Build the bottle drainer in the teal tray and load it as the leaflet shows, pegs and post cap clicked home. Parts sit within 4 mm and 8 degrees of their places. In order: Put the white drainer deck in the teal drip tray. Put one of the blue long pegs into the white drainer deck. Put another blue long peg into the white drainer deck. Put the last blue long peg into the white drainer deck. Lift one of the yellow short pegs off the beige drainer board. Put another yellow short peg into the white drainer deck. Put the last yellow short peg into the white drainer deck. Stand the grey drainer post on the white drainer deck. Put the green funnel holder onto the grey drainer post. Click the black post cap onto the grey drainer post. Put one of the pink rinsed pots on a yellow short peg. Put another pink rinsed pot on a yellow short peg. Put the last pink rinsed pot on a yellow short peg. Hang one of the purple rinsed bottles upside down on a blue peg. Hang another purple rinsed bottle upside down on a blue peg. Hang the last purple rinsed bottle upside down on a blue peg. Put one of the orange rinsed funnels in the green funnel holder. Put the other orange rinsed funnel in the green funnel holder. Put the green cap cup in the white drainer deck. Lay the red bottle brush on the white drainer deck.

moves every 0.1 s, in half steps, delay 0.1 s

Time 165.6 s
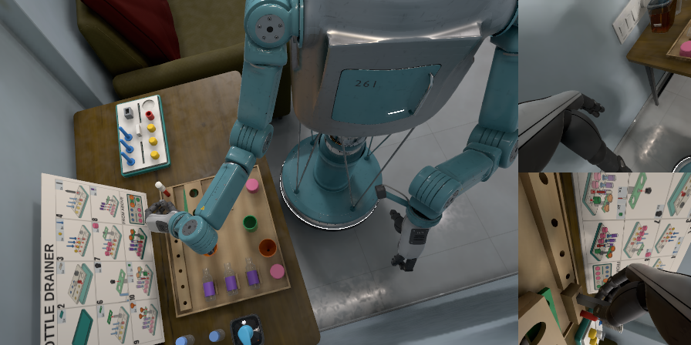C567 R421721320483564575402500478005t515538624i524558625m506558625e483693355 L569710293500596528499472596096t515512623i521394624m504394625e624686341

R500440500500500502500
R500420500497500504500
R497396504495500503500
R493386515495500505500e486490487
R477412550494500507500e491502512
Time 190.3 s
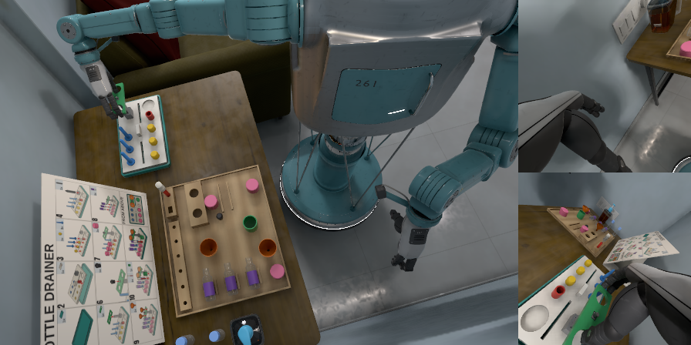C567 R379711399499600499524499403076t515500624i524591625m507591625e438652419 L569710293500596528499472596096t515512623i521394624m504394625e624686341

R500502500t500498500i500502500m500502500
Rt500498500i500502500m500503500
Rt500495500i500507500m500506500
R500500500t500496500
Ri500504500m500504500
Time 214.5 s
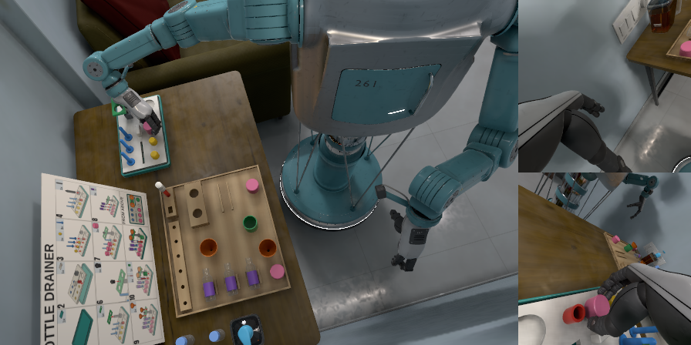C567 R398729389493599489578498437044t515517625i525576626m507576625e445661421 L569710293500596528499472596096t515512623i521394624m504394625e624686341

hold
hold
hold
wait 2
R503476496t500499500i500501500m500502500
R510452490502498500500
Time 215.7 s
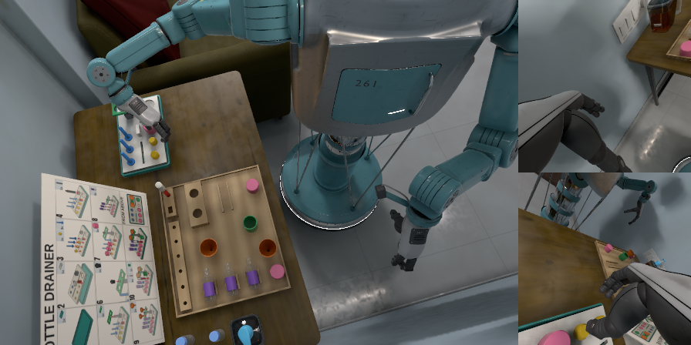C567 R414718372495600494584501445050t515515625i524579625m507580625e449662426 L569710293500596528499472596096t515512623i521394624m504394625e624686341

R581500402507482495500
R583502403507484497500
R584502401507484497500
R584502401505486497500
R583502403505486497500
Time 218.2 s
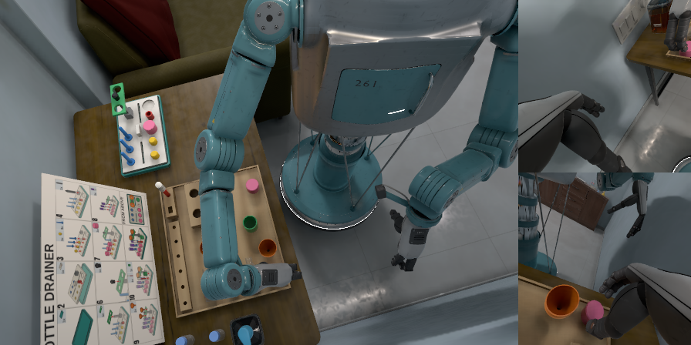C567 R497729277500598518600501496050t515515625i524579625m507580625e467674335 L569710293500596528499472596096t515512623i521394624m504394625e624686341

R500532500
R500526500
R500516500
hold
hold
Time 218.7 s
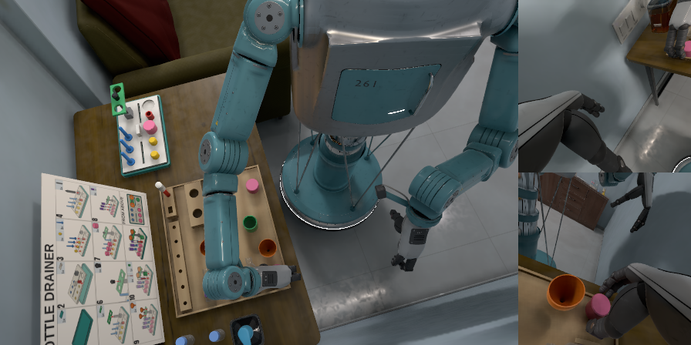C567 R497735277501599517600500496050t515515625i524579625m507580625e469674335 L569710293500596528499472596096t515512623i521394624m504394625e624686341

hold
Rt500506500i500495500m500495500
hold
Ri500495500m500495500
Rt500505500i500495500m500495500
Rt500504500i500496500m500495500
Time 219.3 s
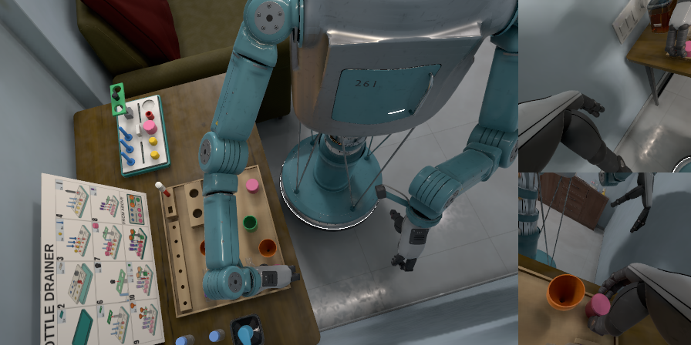C567 R497735277501599517600500496038t515521625i524573625m507574625e469674335 L569710293500596528499472596096t515512623i521394624m504394625e624686341

Rt500504500i500496500m500495500
Rt500505500i500495500m500495500
Rt500501500i501500500m500499500
Rt501505499i500499500m499498499
Rt501509497i499498499m499497498
R500492500t501509498i499497499
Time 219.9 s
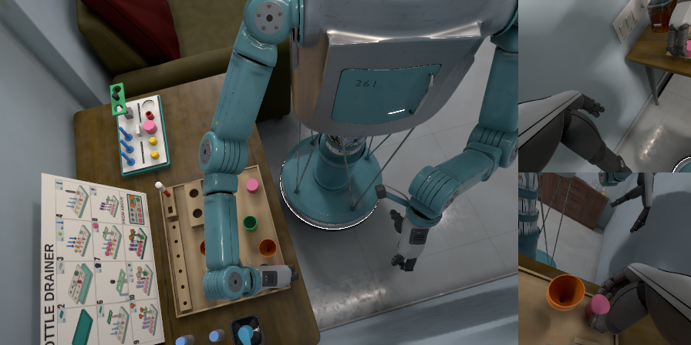C567 R497735277501599517600500496033t515523625i524571626m506570626e469674335 L569710293500596528499472596096t515512623i521394624m504394625e624686341

R500474500t500509498i499495499m500495499
R493448507t500508499
R482422519
R464416537
R443424560
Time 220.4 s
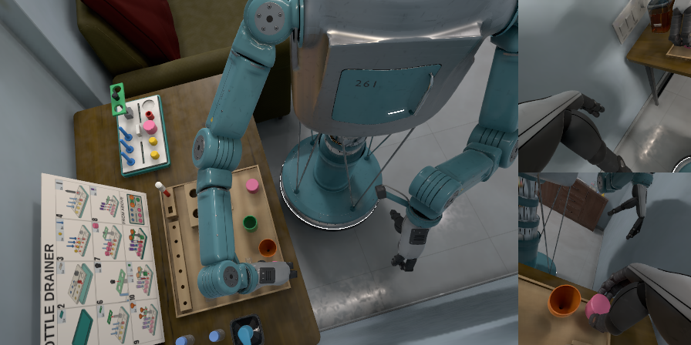C567 R495722280501599517600500496031t515524624i524570625m506570625e461673340 L569710293500596528499472596096t515512623i521394624m504394625e624686341

R427444579
R416464589
R412482592
R412494592
R412500592502498500500
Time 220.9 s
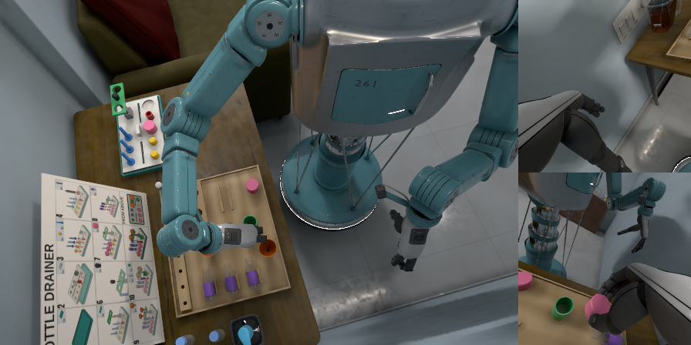C567 R474711301501599516600500496031t515524625i524570625m506569625e442669363 L569710293499596528499472596096t515512623i521394624m504394625e624686341

R412504592
R412504592
R412504592e472464584
R411504594e484472578
R411504596e487468575
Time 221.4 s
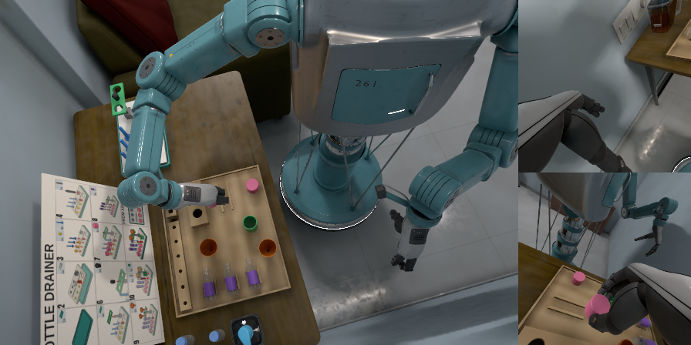C567 R450711326501599516600500497031t515524625i524570625m506569625e432660386 L569710293499596528499472596096t515512623i521394624m504394625e624686342

R411504596e488464567
R411504594504498501500e492462558
R411506594e494464548
R409506594e495462542
R409510595e495466532
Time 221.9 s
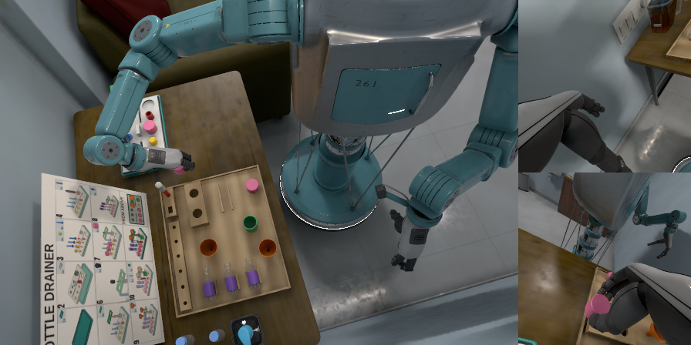C567 R426712350501599517600499497031t515524625i524570625m506569625e430650402 L569710293499596528499472596096t515512623i521394624m504394625e624686341

R411512596
R416520591
R426528583
R442534564
R465538540
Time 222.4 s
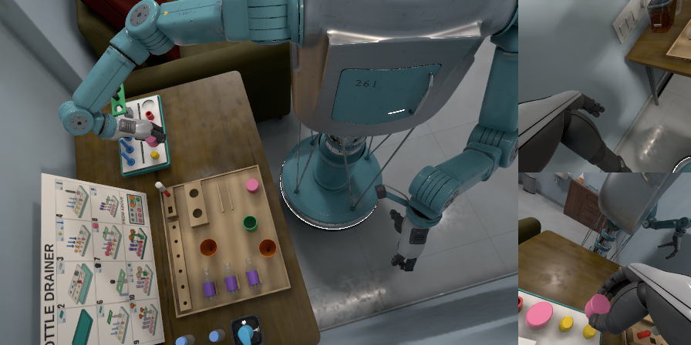C567 R404716373501599517600499497031t515524625i524570625m506569625e429647403 L569710293500596528499472596096t515512623i521394624m504394625e624686341

R484532519
R494518507
hold
Rt499509498
hold
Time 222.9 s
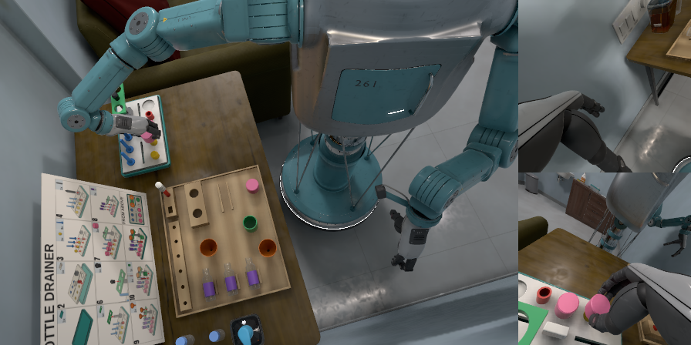C567 R401722377500598518600500497031t515524625i524570625m506569625e429649400 L569710293500596528499472596096t515512623i521394624m504394625e624686341

hold
R502508500501498496500
R502516500500498492500
R500518500499500494500
R500518500
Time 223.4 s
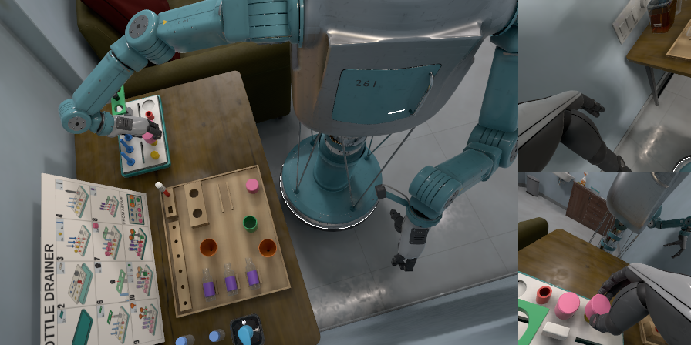C567 R401724377504598518600496498031t514524624i524570625m506570626e429651397 L569710293500596528499472596096t515512623i521394624m504394625e624686341

R500522500
R500524500
R500520500
R500512500
R500506500
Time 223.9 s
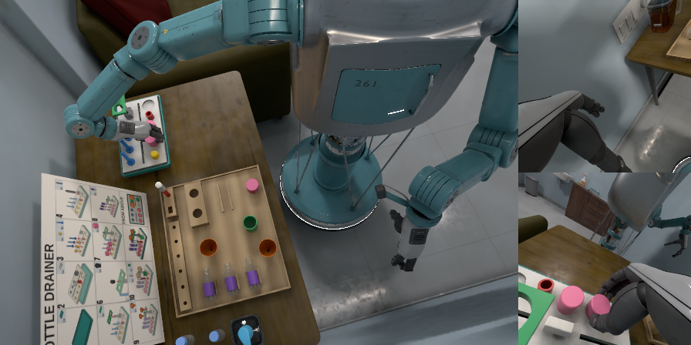C567 R401729377504598518600496498031t514524624i524570625m506570626e430654394 L569710293500596528499472596096t515512623i521394624m504394625e624686341

hold
hold
Rt501506499i500497500m500497499
Rt500502500i500499500m500499500
Rt500499500i500501500m500501500
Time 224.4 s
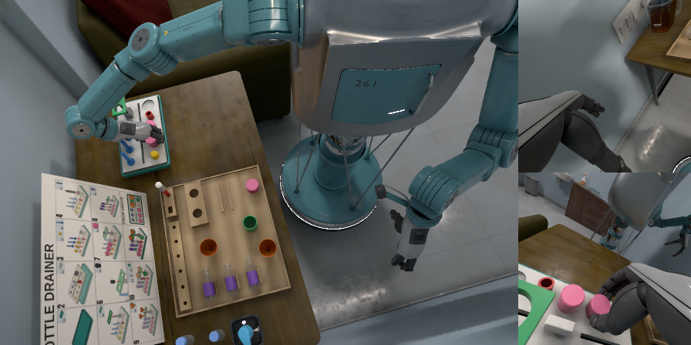C567 R401729377504598518600496498032t514524624i524571626m506570626e430654394 L569710293500596528499472596096t515512623i521394624m504394625e624686341

Rt500499500m500501500
Rt500498500i500502500m500502500
Rt500498500i500502500m500502500
Rt500494500i500506500m500506500
Rt501494500m500506500
hold
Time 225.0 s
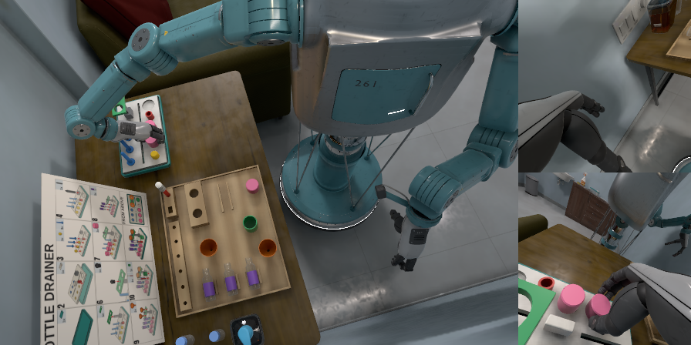C567 R401729377504598518600496498041t514519625i524576626m506575626e430654394 L569710293500596528499472596096t515512623i521394624m504394625e624686341

hold
hold
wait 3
R502476500t500498500i500501500m500501500
R509454496
R539452479498500500500e503470556
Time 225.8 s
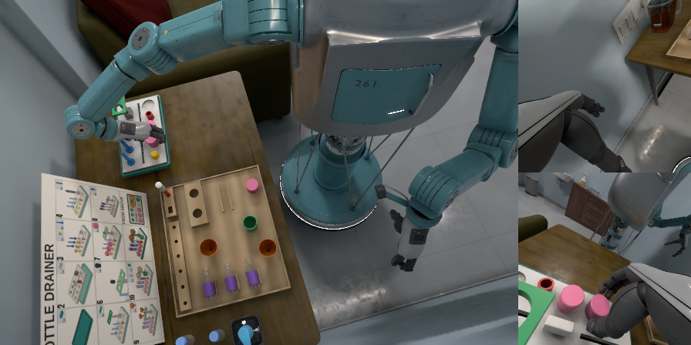C567 R402726376504598518600496498048t515515624i524578626m506579626e429651398 L569710293500596528499472596096t515512623i521394624m504394625e624686341

R572462466496502499500i500501500e509482563
R594474458494504501500
R604486452491504502500
R607494449491504502500
R607500449492504500500
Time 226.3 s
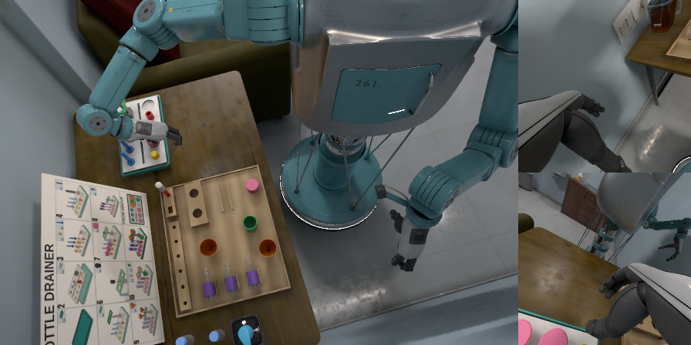C567 R423719366502599513600498497050t515514624i524579626m506579626e434651413 L569710293500596528499472596096t515512623i521394624m504394625e624686341

R607502449492504498500
R609504449492504498500e511518506
R609506447492504500500
R609508449492504500500
R607510449490504500500
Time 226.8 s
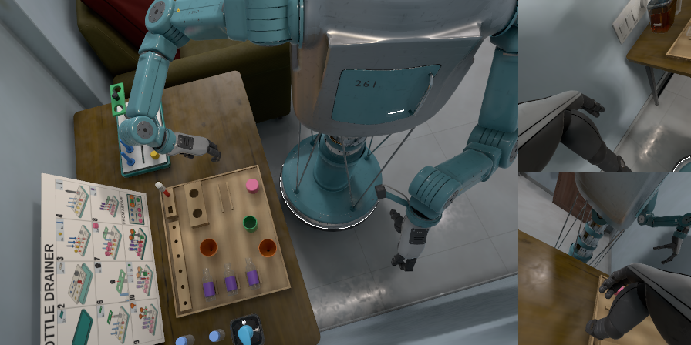C567 R451719353501600507600500494050t515514624i524579626m506579626e437656414 L569710293500596528499472596096t515512623i521394624m504394625e624686341

R607512449489504502500
R598518451492504500500
R587524457
R562530468496502499500
R539532479
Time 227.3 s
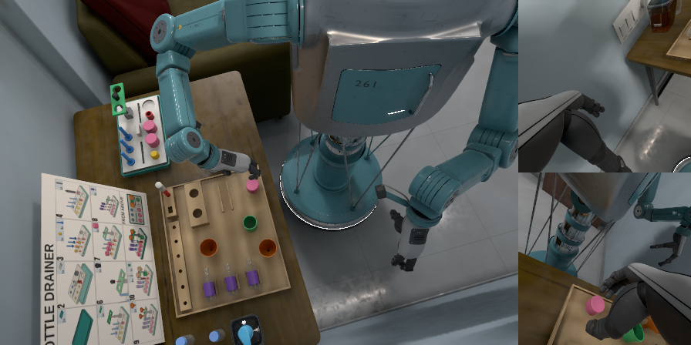C567 R477724341500600502600500491050t515514624i524579626m506579626e438663406 L569710293500596528499472596096t515512623i521394624m504394625e624686341

R518522491
R505510497498500500500
hold
hold
R500516498
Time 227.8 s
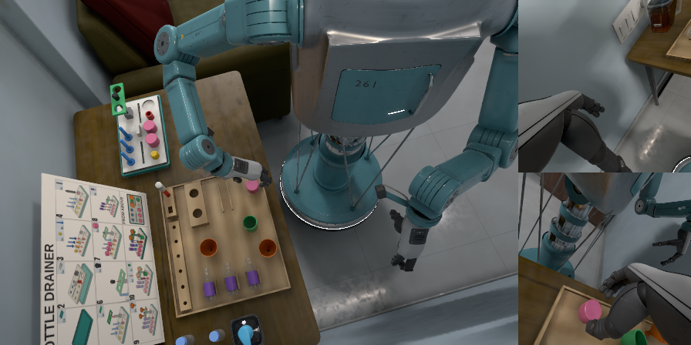C567 R480728339500600500600500490050t515514624i524579626m506579626e439665405 L569710293500596528499472596096t515512623i521394624m504394625e624686341

R501530496
R500534498
R500528500498500500500
R500516500
hold
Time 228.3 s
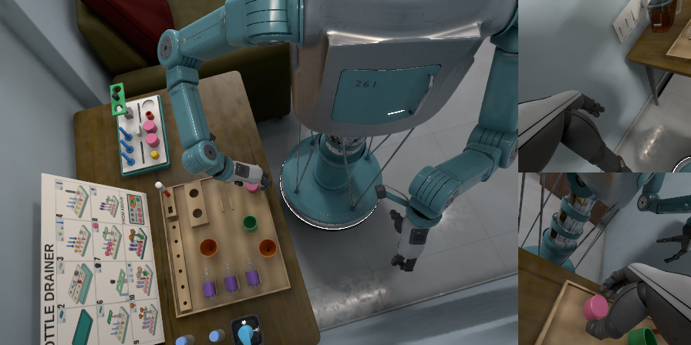C567 R480734339500600500600500490050t515514624i524579626m506579626e441668404 L569710293500596528499472596096t515512623i521394624m504394625e624686341

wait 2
Rt500505500i500495500m500494500
hold
Rt500505500i500495500m500494500
Rt500505500i500494500m500494500
Rt500504500i500494500m500494500
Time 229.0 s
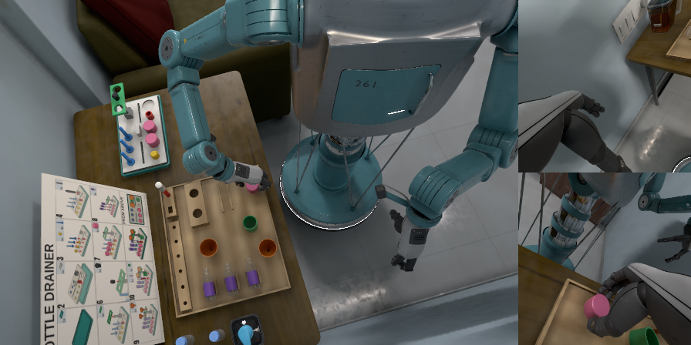C567 R480735339500600499600500490040t515519625i524574626m506573626e441668404 L569710293500596528499472596096t515512623i521394624m504394625e624686341

Rt500504500i500494500m500494500
Rt501500500i500494500m500499499
Ri500494500
Rt500504500i500499500m500497499
Rt500510498i499498499m500495499
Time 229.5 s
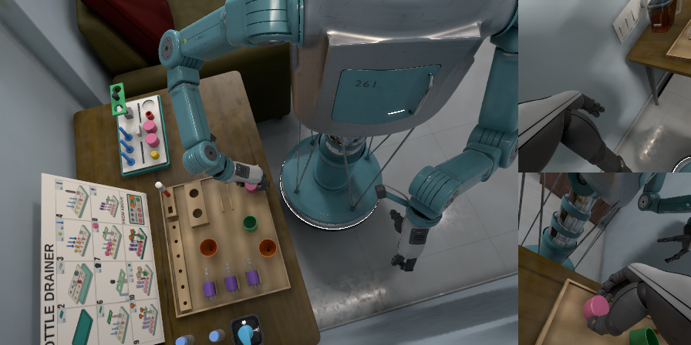C567 R480734339500600499600500490034t515519625i524567626m506569625e441668404 L569710293500596528499472596096t515512623i521394624m504394625e624686341

R496492501t500508499i499500499
R491474502500502500500i499498499
R471458510i500497499
R436452522500504500500t500507499
R406456532500508498500
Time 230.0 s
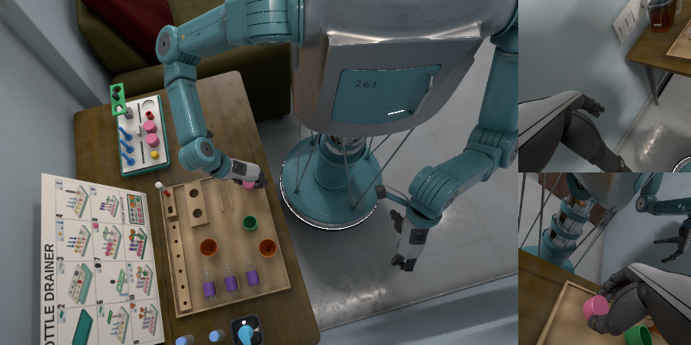C567 R475728340500600499599500489032t515521625i524568625m506568626e438662408 L569710293500596528499472596096t515512623i521394624m504394625e624686341

R390466538502514498500t500508498m500495498
R383472541502518500500t501509498i499496499
R379476542500516500500
R379480542500514500500
R379484542502514500500
